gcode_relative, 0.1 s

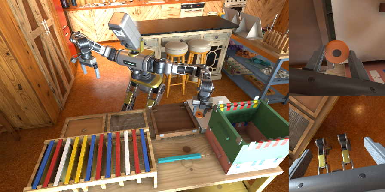R 388 -110 292, 0 0 -100, 0 -100 0, 110. L 200 580 100, 1 0 -100, -33 94 -1, 48. Base. Camera 979 696 821, -66 -44 -62, -53 85 -4

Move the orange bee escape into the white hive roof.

T2 G91 G1 X-12.4 Y17.7 Z-6.5 A0.0 B0.0 C0.0 S38.7
